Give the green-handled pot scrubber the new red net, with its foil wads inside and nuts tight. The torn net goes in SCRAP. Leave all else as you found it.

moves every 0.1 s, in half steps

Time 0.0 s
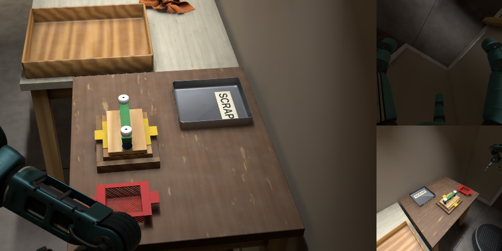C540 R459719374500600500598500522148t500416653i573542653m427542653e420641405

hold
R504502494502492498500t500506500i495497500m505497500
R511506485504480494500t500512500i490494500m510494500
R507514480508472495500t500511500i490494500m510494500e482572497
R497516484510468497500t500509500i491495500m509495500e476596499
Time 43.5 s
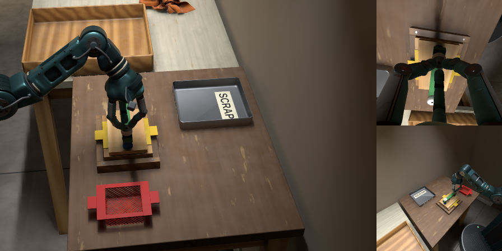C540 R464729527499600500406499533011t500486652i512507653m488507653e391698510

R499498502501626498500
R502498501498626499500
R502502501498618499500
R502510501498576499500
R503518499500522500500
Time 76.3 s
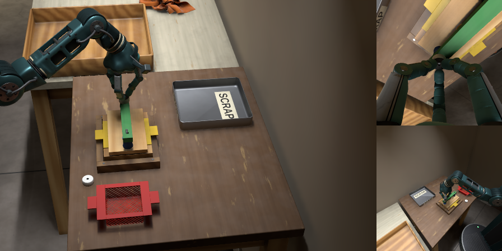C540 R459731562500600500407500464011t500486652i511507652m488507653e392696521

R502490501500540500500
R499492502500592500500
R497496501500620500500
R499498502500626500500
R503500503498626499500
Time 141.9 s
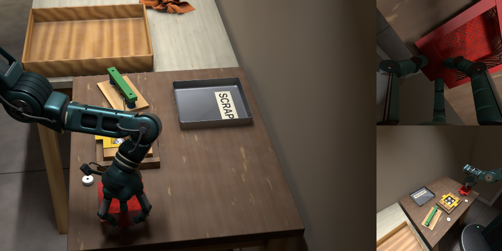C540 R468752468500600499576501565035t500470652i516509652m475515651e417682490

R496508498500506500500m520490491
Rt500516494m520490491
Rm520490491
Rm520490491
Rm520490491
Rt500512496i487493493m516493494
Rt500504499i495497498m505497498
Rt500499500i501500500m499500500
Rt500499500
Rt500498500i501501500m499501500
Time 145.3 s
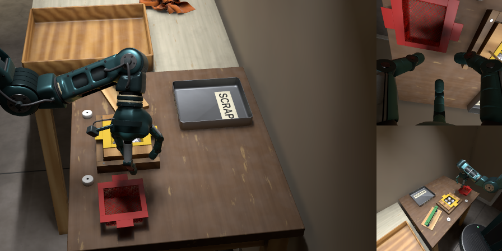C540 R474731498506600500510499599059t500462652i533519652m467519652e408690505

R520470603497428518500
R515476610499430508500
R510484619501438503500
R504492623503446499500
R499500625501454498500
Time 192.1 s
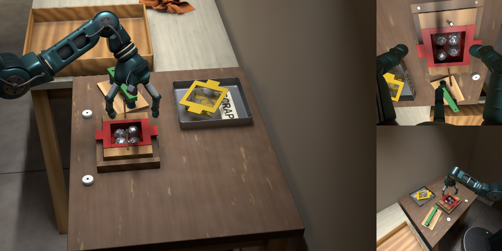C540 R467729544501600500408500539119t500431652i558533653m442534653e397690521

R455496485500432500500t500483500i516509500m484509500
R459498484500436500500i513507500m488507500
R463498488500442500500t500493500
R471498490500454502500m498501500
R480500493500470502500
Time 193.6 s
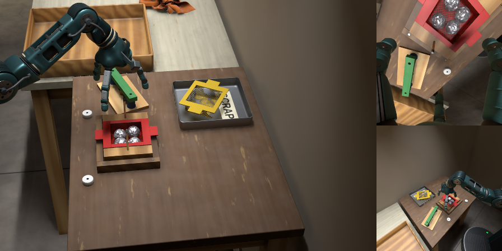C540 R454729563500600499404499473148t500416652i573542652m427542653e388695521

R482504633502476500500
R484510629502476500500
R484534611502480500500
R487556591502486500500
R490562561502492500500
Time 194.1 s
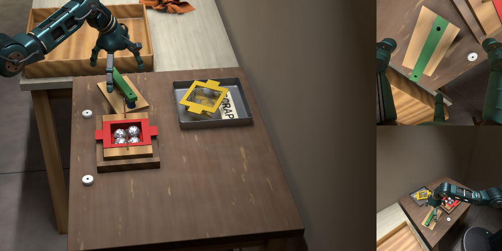C540 R449737595499600499411499455148t500416652i573542652m427542653e391686537

R496548538
R499528516502498500500
hold
hold
hold
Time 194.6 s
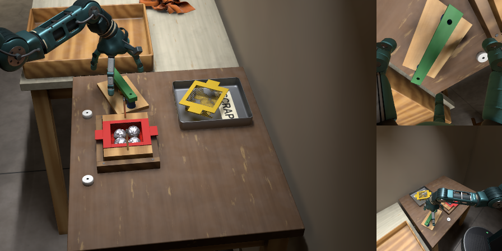C540 R449742598499600500411499454148t500416652i573542652m427542653e391684540

R500518498
R498538498500500498500
R498558498
R498566500
R498558500
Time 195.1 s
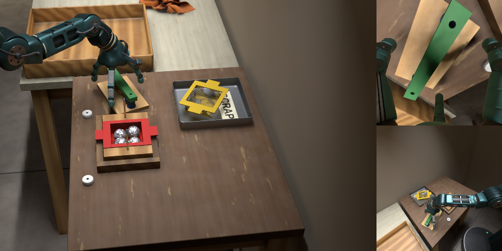C540 R449754598500600499411500454148t500416652i573542652m427542653e391683540

R498546500
R500532500
R500522500
hold
R500504498
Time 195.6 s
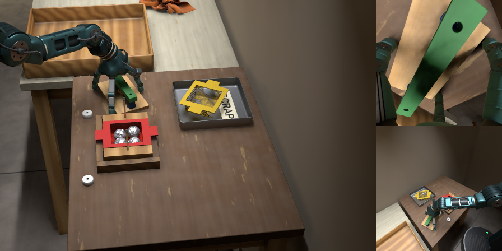C540 R448760598500600500411500453148t500416652i573542652m427542653e393681542

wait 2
Rt500503500i497498500m502499500
Rt500505500i495497500m504498500
Rt500505500
Ri496498500m503498500
Rt500498500i496498500m503498500
Ri496498500m503498500
Ri501500500m504498500
Rm503498500
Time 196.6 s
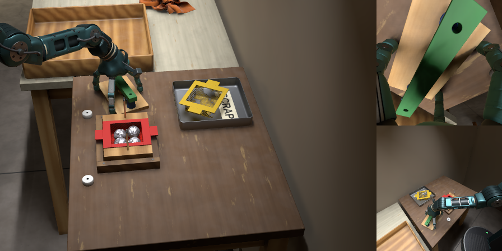C540 R448760598500600500411500453140t500418652i566538653m434538653e393682542

Rm503498500
Rm504498500
hold
Rt500507501i494497501m504497501
Rt500514503i485491503m513493502
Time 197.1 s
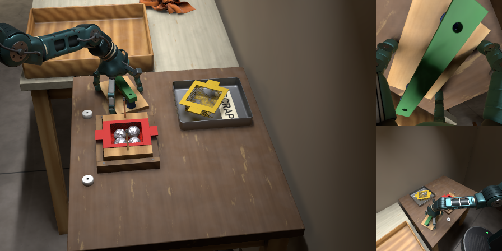C540 R448760598500600500412500453137t500418652i567538653m438536653e393682542

Rt500521503i476486503m522487502
Rt500521504m523487502
Rt500523504i484490502m519489501
Rt500523504i489493501m515490501
R500494502i490493501m512491500
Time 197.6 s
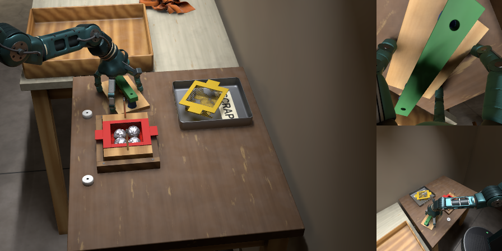C540 R448760598500600500411500453124t500417652i556533655m445532654e393682542

R500486502i491493501m512490500
R500478502t500524504i491492501m512489500
R500472498i491491501m511489500
R500458498i492491501m510488500
R500448498i492490501m510487500
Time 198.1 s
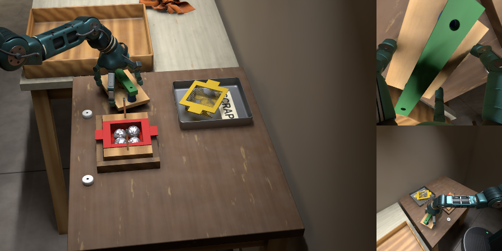C540 R448754598500600500411500453124t500417652i557533655m445532654e391684540

R502442494i493490501m510486500
R503442486500502500500i493489501m509486501
R504440474500504500500t499525505i493489501m509485501
R504440462500506500500i494488500m508485500
R505442456500506500500i494488500m508484500
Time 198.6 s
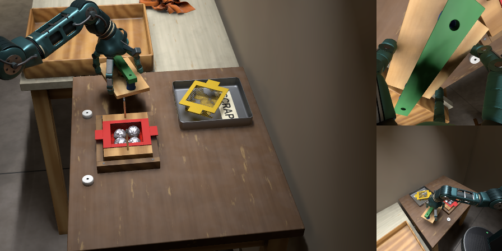C540 R449738592501600500410501456124t500417652i557533655m445532654e389687536

R505446450500508500500i495488501m508484500
R509454441500510500500t499525504i496488501m507484500
R508466433500512500500i496488501m507483500
R510480423498514502500i496488501m507483500
R511492413498516502500t499526504i497488500m506483500
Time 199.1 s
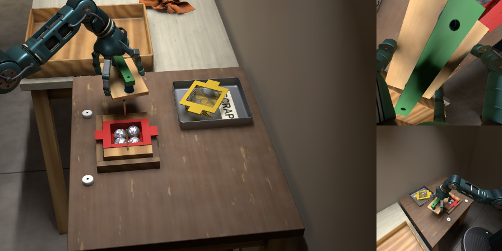C540 R451729577500600500407500464125t500417652i557533655m445532654e388692528

R513498409500518500500i497487500m506483500
R513500407500518500500t499526504i498487500m506483500
R511500411498518500500t499526505i498487501m506484501
R511500415498516500500t499526504i498486501m506484500
R510502427500514500500t499526504i498486501m506484500
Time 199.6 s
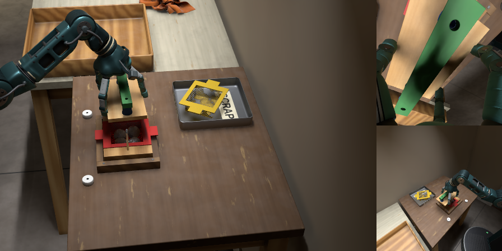C540 R454729552500600500402500481125t500418652i557533654m445532654e386697517

R508500439500512500500t499526505i498486501m507484501
R506500458498508500500t499526505i498486501m507484501
R502500472498506498500t499526505i498486501m507484501
R501500486t499526505i498486501m507484501
Rt499526504i498486501m507484500
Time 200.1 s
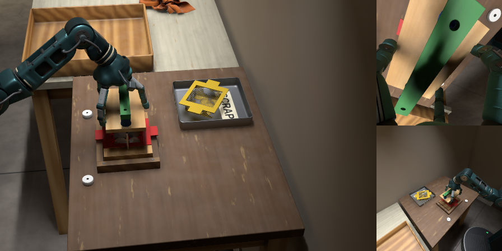C540 R455729544500600500401500487125t500418652i557533654m445532654e384698512

R500498500500500500500t499526504i498486501m507484500
R500498500t499526504i498486501m507484500
Rt499527505i498486501m507484501
R502502500t499527505i499486501m507484501
R502504500500498500500t499527505i499486501m507484501
R500506500t499527504i499486500m507484500
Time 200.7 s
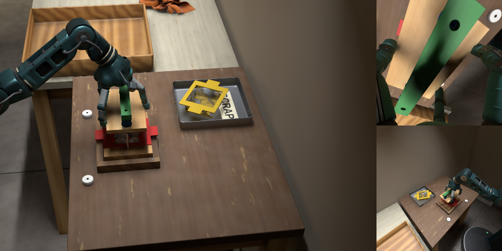C540 R456730544500600500401500486125t500418652i557533654m445532654e385698512

R500506500t499527504i499486500m507484500
R498506500t499527504i499486500m507484500
R500506500t499527504i499486501m507484500
R500506500t499527504i499486501m507484500
R500508500t499527504i499486501m507484500
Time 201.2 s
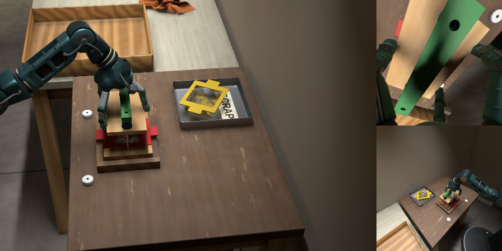C540 R456732544500600500401500486125t500418652i557533654m445532654e384698512

R500508500t499527504i499486501m507484500
R500508498t499527504i499486501m507484500
R498510498t499527504i499486501m507484500
R498510500t499527505i499486501m507484501
R500510500t499527505i499486501m507484501
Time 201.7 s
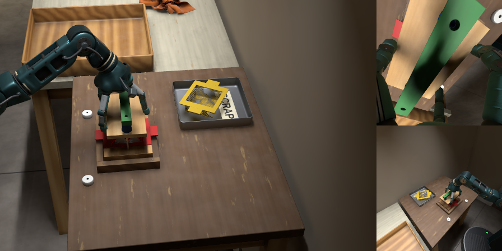C540 R456735544500600500401500486125t500418652i557533654m445532654e383699512

R500508500t499527505i499486501m507484501
Rt499527505i499486501m507484501
Rt499527505i499486501m507484501
Rt499527504i499486501m507484500
Rt499527504i499486501m507484500
R500500500t499527504i499486501m507484500
R500510500t499527505i499486501m507484501
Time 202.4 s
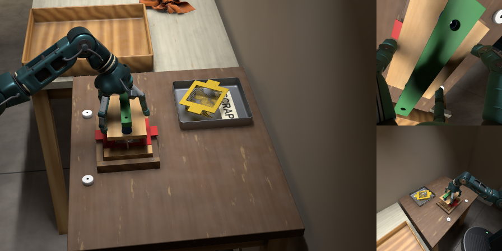C540 R456736544500600500401500486125t500418652i557533654m445532654e383699511

R500518500t499527505i499486501m507484501
R500522500t499527505i499486501m507484501
R500522500t499527504i499486500m507484500
R500518500t499527504i499486500m507484500
R500514500t499527504i499486500m507484500
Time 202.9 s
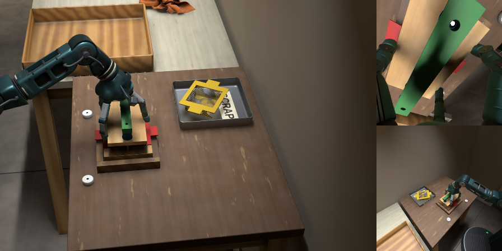C540 R456741544500600500401500486125t500418652i557533654m445532654e382700511

R500512500t499527504i499486501m507484500
R498512500t499527504i499486501m507484500
R500506500t499527504i499486501m507484500
Rt499527504i499486501m507484500
Rt499527504i499486501m507484500
Rt499527505i499486501m507484501
R500500500t499527505i499486501m507484501
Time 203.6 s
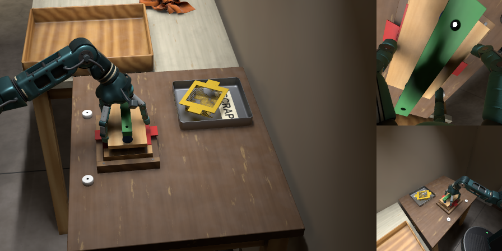C540 R456744544500600500401500486125t500418652i557533654m445532654e381700510

R498510500t499527504i499486501m507484501
R498518500t499527504i499486501m507484500
R498522498t499527505i499486501m507484501
R500516500t499527505i499486501m507484501
R500514500t499527505i499486501m507484501
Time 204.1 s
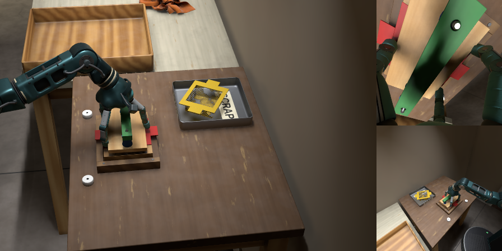C540 R456748543500600500401500486125t500418652i557533654m445532654e380700510

R500510500t499527504i499486501m507484500
Rt499527504i499486501m507484500
Rt499527505i499486501m507484501
Rt499527505i499486501m507484501
Rt499527505i499486501m507484501
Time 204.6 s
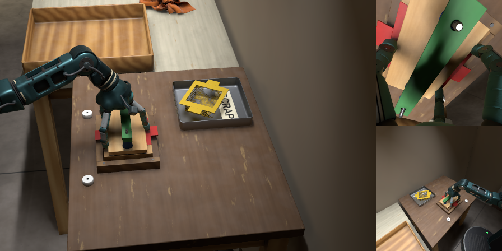C540 R456749544500600500401500486125t500418652i557533654m445532654e380700510

Rt499527504i499486500m507484500
R500502500t499523505i498489501m507487501
Rt499509503i499496501m503494501
Rt500499500i501500500m499500500
Ri501501500m499501500
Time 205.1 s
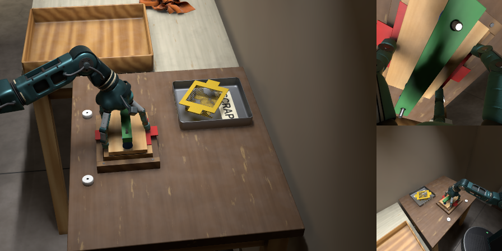C540 R456749544501600500401501486126t500416652i557533655m445532654e380700510

Rt500499500i502501500m498501500
Rt500499500i503501500m498501500
R502500500t500498500i505503500m495503500
Rt500497500i512507499m485509499
Rt500500501i511507499
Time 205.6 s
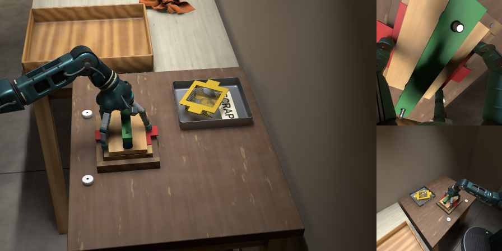C540 R456749543500600500401500486140t500412651i564537654m437536654e380700510

Rt500502501i508505498
Rt500503501m497502499
hold
R502500502t500502500
R504500502
